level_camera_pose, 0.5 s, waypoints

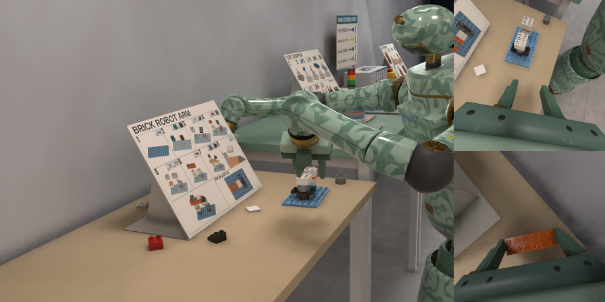R -70 437 1647, -39 88 -27, -56 0 83, 95. L 185 346 1191, 18 82 54, 94 1 -33, 45. Base. Camera 1230, -1 23 97, 100 5 0
R482609662461588473444500583095 L546586548518582554594501467045 B500500500

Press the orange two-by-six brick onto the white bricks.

R502593655456588482461500592092
